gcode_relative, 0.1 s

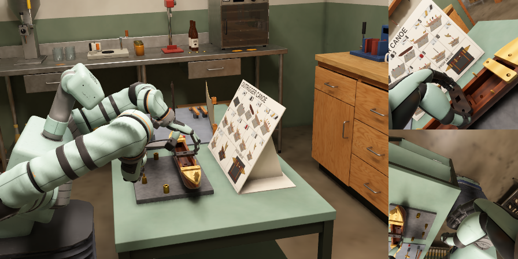R 403 -386 232, 31 93 -20, -43 -5 -90, 20, tips 13 23 105, 20 55 105, 5 56 105. L 565 -37 106, 1 -1 -100, -100 0 -1, 56, tips 13 -5 105, 21 -74 106, 5 -74 106. Base. Camera 357 -1330 626, 17 93 -32, 98 -20 -5

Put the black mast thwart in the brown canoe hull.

T1 G91 G1 X0.0 Y0.0 Z0.0 A0.0 B0.0 C0.0 S20.1
T2 G91 G1 X0.1 Y-0.2 Z-2.0 A-0.1 B0.1 C0.2 S40.8
